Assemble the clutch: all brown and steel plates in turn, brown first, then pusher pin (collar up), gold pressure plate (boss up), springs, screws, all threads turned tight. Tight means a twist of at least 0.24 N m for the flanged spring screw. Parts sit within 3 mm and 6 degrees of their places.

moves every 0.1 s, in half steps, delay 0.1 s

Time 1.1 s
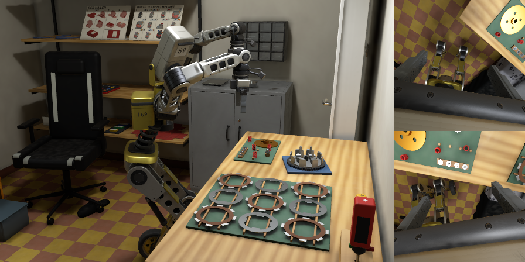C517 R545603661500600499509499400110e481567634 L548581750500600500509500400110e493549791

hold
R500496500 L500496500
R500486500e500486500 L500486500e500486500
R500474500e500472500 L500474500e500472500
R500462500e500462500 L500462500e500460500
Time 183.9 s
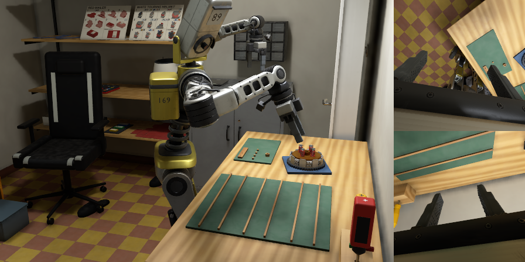C517 R583602556543589486531500595063e504569523 L570574739502600501538500408110e508539772

R497502401496502484500 L509530443504534489500
R495502396494502483500 L510530441502534488500
R494500393494500483500e429494515 L511530440501534487500e514494492
R496500394494500483500e443502516 L511530440501536487500e515492490
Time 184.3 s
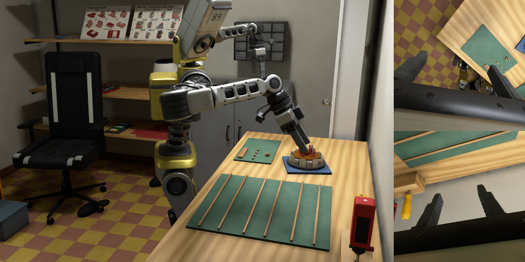C517 R582602534552583482532500595063e486564524 L573581727511599502515500401110e511539771

R496502394494500483500e454502513 L511532437500536488500e519494490
R495502396493502484500e464502511 L511530437498536487500e521498491
R493500395494502483500e473506510 L511530440498536487500e522498490
R493500395494500483500e483510506 L510530439498536487500
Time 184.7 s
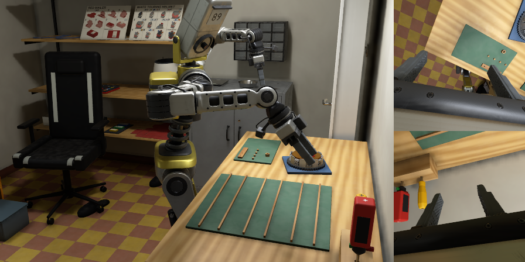C517 R581603512562576479532500595063e476565527 L575587714520598498488500401110e515538769

R494500393493500484500e489514503 L511530437495534488500
R495500396493500484500e501516498 L512530435495534488500
R495500396494502483500e507524495 L511530437495536488500
R495500396494502483500 L509530436494536487500
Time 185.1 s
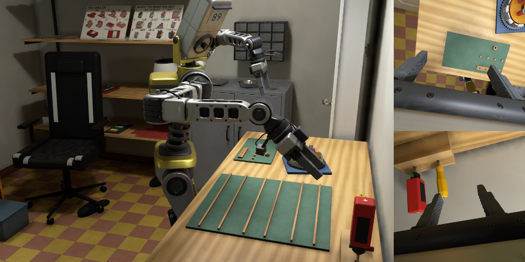C517 R580603489571567476532500595063e474568528 L577594700527596489462500407110e521537766

R495502396493500484500 L509530436493536489500
R493500395493500484500 L509530436492534491500
R493500399495502485500 L508528438492534491500
R493500408494502487500 L508526442492532491500
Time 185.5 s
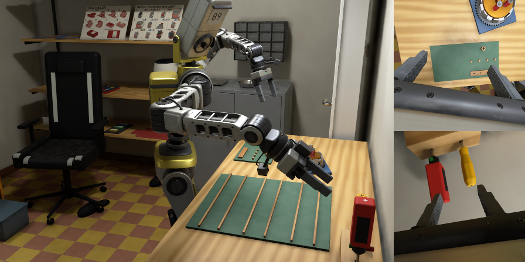C517 R579603467578556473533500595063e478573526 L579600687530592477440500420110e528539763

R496500431494500490500 L505520455495524493500
R497500452495500493500 L503514470496516495500
R498500476 L502506485497508498500
R498498492
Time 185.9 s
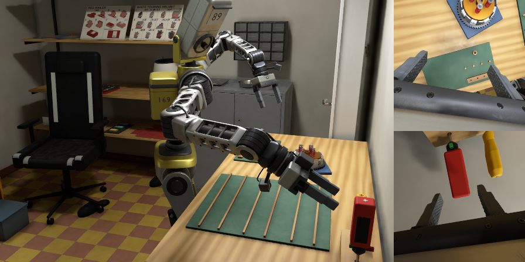C517 R578603454582550472533500594063e486578524 L580604678530590469427500431110e534541760

hold
hold
R515510497
R529518494
